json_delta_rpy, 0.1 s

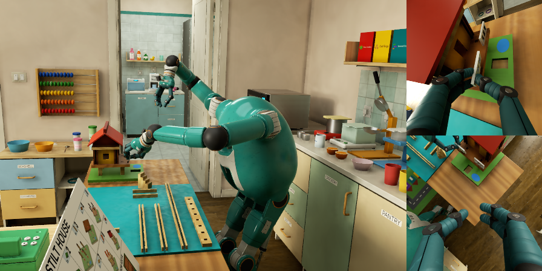R 362 -304 326, 30 22 -93, 53 -84 -2, 21, tips 0 -20 146, 12 18 146, -12 18 147. L 584 -68 122, 29 -74 -60, -88 3 -47, 0, tips 0 6 144, 12 -7 146, -12 -6 146. Base. Camera 922 1543 578, -39 -90 -21, -92 39 3

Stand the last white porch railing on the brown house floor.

{"left": {"position": {"x": 1.6, "y": -0.4, "z": -1.6}, "rotation": {"roll": -0.4, "pitch": -0.3, "yaw": -0.1}}}
